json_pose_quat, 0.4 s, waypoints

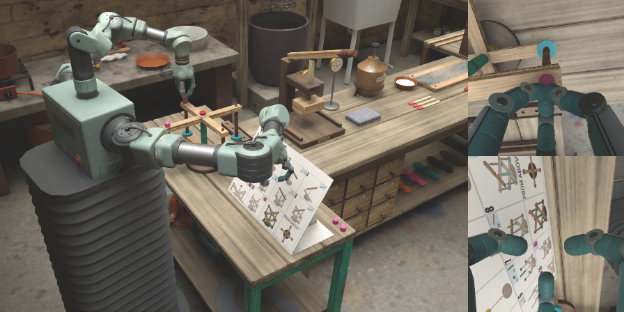R 438 -388 991, -1 0 -100, -68 73 0, 42, tips 0 -29 133, 25 14 133, -25 15 133. L 560 265 1019, 1 0 -100, -24 97 0, 0, tips 0 7 147, 7 -4 147, -7 -4 147. Base. Camera -490 -1278 1959, 54 63 -56, 76 -65 -1
{"right": {"position": [0.438, -0.388, 0.991], "rotation": [0.005, 0.367, -0.930, 0.000], "gripper": 0.042, "thumb": [0.000, -0.029, 0.133], "index": [0.025, 0.014, 0.133], "middle": [-0.025, 0.015, 0.133]}, "left": {"position": [0.560, 0.265, 1.019], "rotation": [0.002, -0.119, 0.993, -0.002], "gripper": 0.000, "thumb": [0.000, 0.007, 0.147], "index": [0.007, -0.004, 0.147], "middle": [-0.007, -0.004, 0.147]}, "base": [0.000, 0.000, 0.000]}

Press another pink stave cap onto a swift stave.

{"left": {"position": [0.560, 0.265, 1.005], "rotation": [0.002, -0.119, 0.993, -0.001], "thumb": [0.000, 0.001, 0.143], "index": [-0.002, 0.001, 0.142], "middle": [0.001, 0.001, 0.142]}}
